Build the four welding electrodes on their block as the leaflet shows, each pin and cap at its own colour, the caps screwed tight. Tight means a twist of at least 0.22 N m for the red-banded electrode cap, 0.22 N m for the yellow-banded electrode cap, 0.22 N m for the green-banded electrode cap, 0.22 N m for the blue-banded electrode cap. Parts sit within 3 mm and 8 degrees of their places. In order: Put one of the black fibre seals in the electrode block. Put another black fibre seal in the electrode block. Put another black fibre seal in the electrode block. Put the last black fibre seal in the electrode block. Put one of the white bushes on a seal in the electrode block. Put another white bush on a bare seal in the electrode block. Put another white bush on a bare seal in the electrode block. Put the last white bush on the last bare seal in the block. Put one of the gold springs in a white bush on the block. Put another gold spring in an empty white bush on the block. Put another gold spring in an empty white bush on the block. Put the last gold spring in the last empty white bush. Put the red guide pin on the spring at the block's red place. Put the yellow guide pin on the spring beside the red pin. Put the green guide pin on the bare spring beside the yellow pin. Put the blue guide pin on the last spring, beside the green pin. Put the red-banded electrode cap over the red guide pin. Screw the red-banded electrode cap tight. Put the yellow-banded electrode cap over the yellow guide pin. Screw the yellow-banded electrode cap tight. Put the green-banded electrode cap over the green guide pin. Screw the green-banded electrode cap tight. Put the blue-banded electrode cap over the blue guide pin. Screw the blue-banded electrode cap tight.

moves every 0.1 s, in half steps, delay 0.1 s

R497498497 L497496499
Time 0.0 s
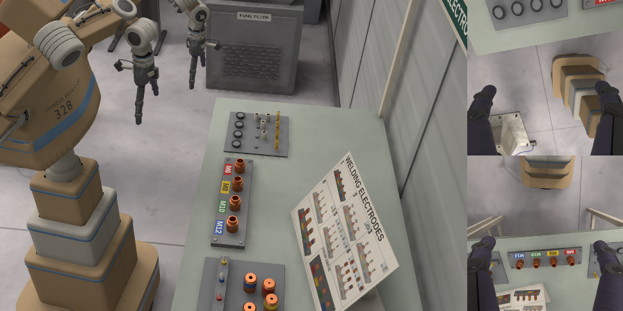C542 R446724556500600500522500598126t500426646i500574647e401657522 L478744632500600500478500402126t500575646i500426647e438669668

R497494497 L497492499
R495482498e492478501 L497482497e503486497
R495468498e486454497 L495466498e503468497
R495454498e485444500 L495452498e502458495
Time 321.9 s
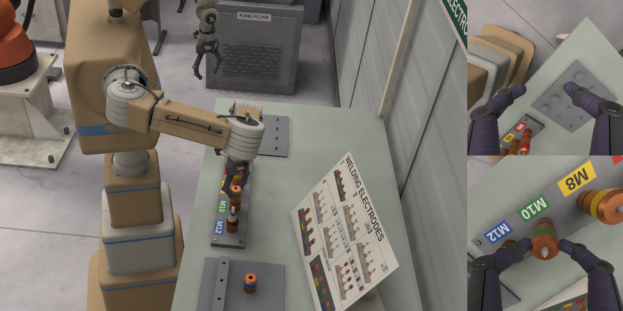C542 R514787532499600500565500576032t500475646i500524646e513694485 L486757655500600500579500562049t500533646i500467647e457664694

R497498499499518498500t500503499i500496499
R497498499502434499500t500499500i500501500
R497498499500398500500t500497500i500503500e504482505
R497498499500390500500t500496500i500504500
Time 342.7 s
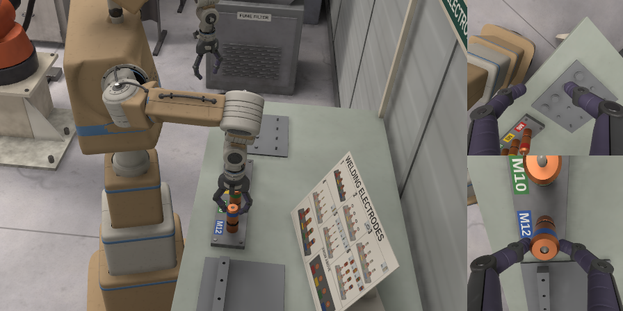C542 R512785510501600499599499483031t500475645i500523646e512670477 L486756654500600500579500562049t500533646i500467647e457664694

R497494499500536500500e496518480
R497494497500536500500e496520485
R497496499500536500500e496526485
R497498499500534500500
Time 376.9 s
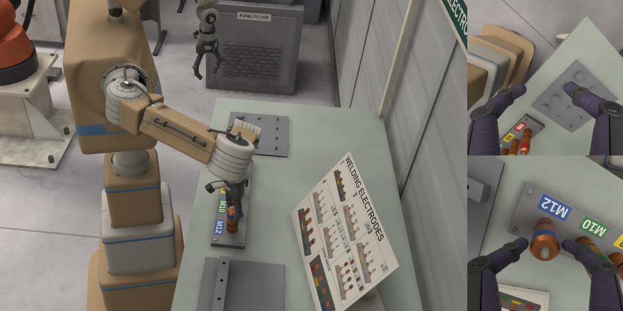C542 R512787510500600500468500595043t500470646i500530647e506691464 L486756654500600500579500562049t500533646i500467647e458664694

R498496501500398500500t500504500i500495500
R498498501500436500500i500496499
R497498499500478500500t500510497i500485495
Rt500518494i500474490
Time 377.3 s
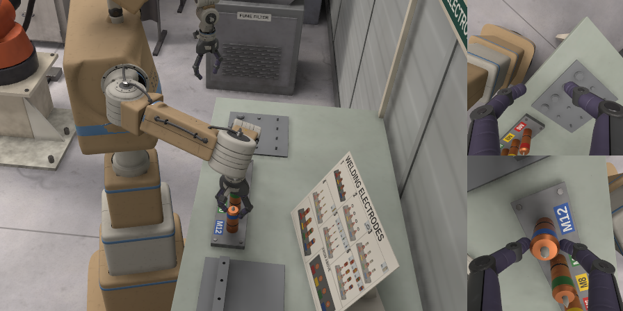C542 R512787510500600500410500544035t500473646i500525647e507689465 L486756654500600500579500562049t500533646i500467647e457664694

Rt500524491i500467485
Rt500525490i500466484
Rt500525490i500465484
Rt500524490i500466484
Rt500523491i500467485
Rt500522491i500468486
hold
R497496499500504500500t500521492i500470487
R497496499500524500500
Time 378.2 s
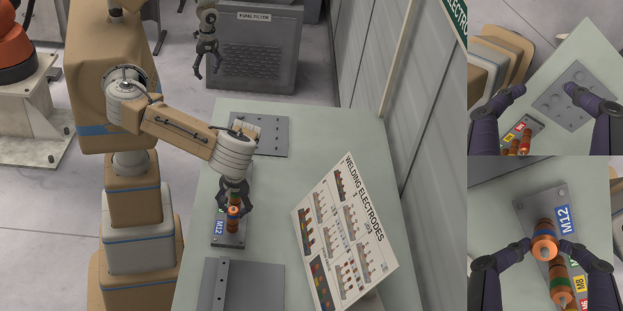C542 R512787510500600500409500542030t500476645i500523646e507689465 L486756654500600500579500562049t500533646i500467647e457664694

R497496499500544500500
R497496499500554500500
R497498499500554500500
R497498499500542500500
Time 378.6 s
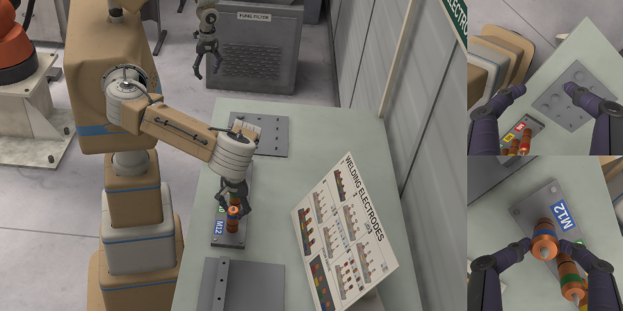C542 R512787510500600500424500565031t500476645i500523646e507690464 L486756654500600500579500562049t500533646i500467647e457664694

R497498499500500500500
hold
hold
hold
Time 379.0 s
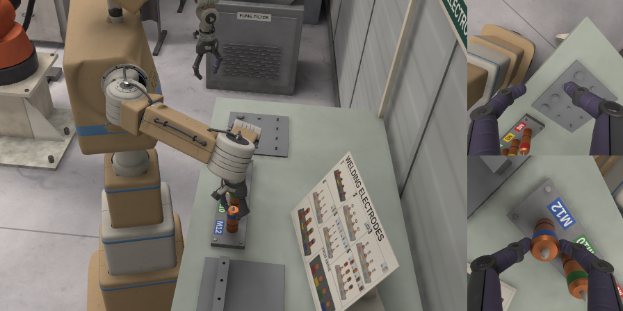C542 R512788510500600500429500571031t500476645i500523646e506691464 L486756654500600500579500562049t500533646i500467647e457664694

hold
Rt500520492i500471488
Rt500510497i500485496
Rt500499500i500500501
Rt500498500i500502500
Rt500496500i500504500
Rt500493500i500508499
Rt500492500i500509500
Rt500495500i500506500
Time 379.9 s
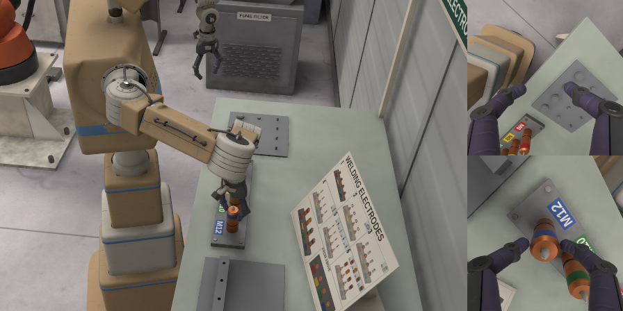C542 R512788510499600500430500571043t500469646i500529646e506691464 L486756654500600500579500562049t500533646i500467647e457664694

hold
R498486501
R498472501
R499450498
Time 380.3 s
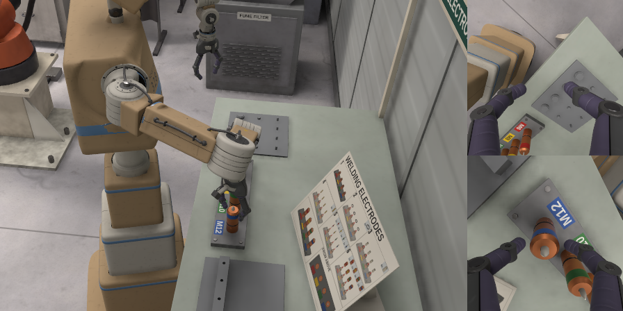C542 R511786510499600500430500571050t500466645i500533646e506690464 L486756654500600500579500562049t500533646i500467647e457664694

R499428498e501448493
R502418495e499432494
R505416491e494430492
R508422492500500500500e491434495
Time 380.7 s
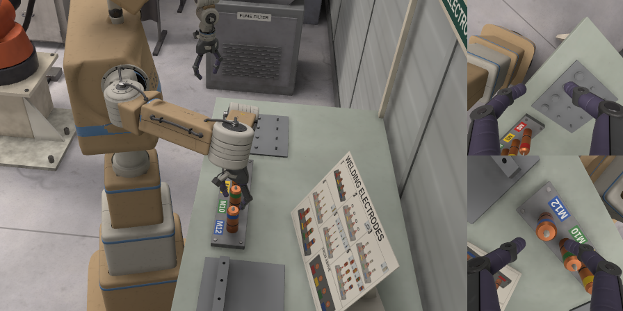C542 R512771509500600500430500571050t500466645i500533646e506680462 L486756654500600500579500562049t500533646i500467647e457664694

R506438493e490442498
R505452496e493454503
R503466497e494468502
R501478497e497480503
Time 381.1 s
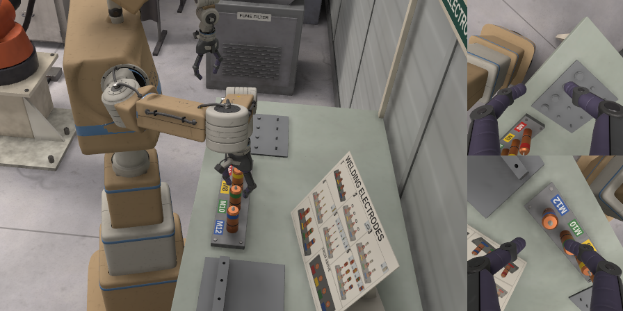C542 R514759508500600500430500571050t500466645i500533646e504667461 L486756654500600500579500562049t500533646i500467647e457664694

R501486497
hold
hold
hold
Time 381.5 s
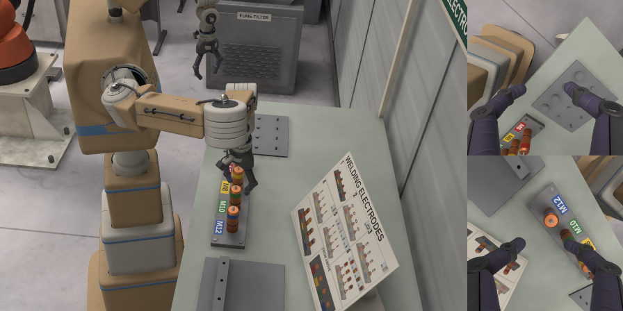C542 R514756508500600500430500571050t500466645i500533646e503664460 L486756654500600500579500562049t500533646i500467647e457664694

hold
hold
hold
hold
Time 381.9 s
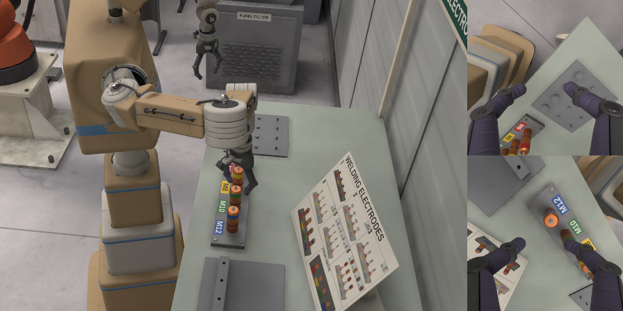C542 R514757508500600500430500571050t500466645i500533646e503664460 L486756654500600500579500562049t500533646i500467647e457664694

hold
hold
hold
hold
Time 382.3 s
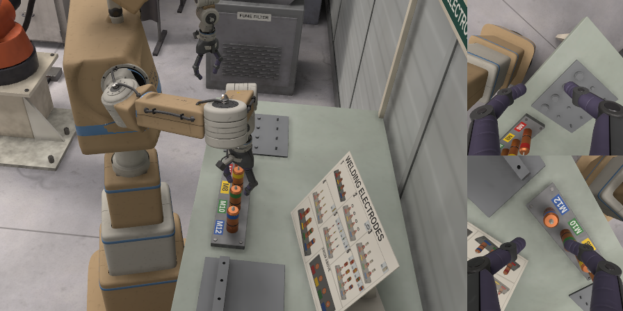C542 R514757508500600500430500571050t500466645i500533646e503664460 L486756654500600500579500562049t500533646i500467647e457664694

done
